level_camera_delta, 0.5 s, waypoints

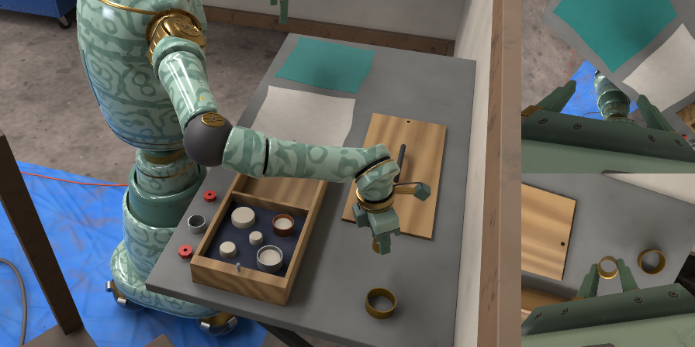R 233 867 733, 20 98 3, 20 -1 -98, 33. L 42 745 1493, 0 100 -1, 21 -1 -98, 110. Base. Camera 952, -1 68 73, 100 1 0

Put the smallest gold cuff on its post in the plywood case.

R296473534501501500492 B500500500
